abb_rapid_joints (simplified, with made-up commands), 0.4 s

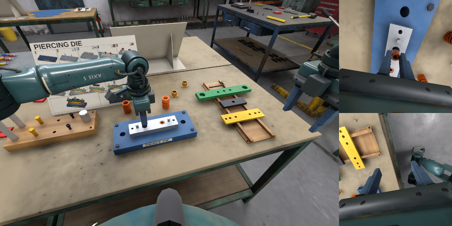R joints 126 70 -113 114 -75 96 -64, 388 -331 213, -1 0 -100, -96 -27 1, 68. L joints 88 26 -92 86 -92 87 -14, 502 93 86, 0 0 -100, 96 27 -1, 19. Torso joints 369. Base. Head 0 43. Camera 112 0 482, 73 0 -68, 0 -100 0
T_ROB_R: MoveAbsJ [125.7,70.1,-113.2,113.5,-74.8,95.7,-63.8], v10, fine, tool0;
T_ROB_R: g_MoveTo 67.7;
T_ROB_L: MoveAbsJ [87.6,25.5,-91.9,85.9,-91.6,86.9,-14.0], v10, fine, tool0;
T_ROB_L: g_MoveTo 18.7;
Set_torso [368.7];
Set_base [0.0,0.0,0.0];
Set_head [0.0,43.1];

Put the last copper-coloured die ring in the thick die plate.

T_ROB_L: MoveAbsJ [87.2,25.7,-92.1,86.0,-91.9,86.5,-14.1], v20, fine, tool0;
T_ROB_L: g_MoveTo 0.3;
Set_base [0.0,-0.1,0.0];
